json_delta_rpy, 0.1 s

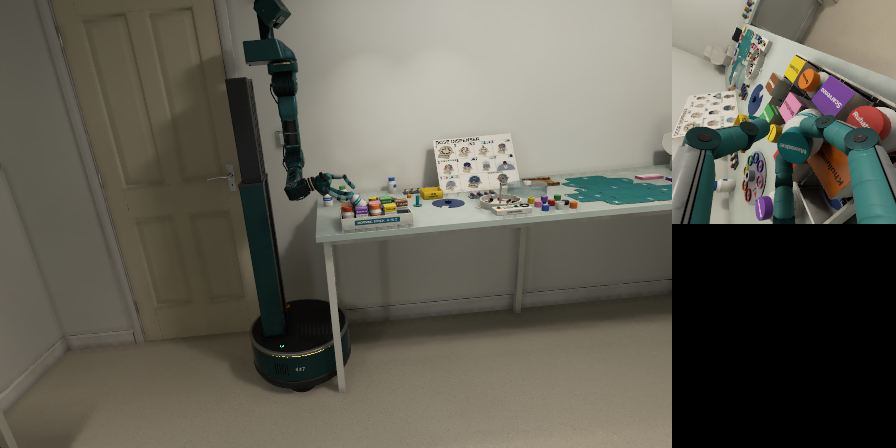R 311 -217 994, 92 -4 -39, -39 2 -92, 35, tips 0 -25 152, 23 13 153, -23 13 153. Base. Camera 169 -1840 1396, 4 95 -31, 99 -7 -9

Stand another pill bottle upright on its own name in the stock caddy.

{"arm": {"grip": 0.14}}
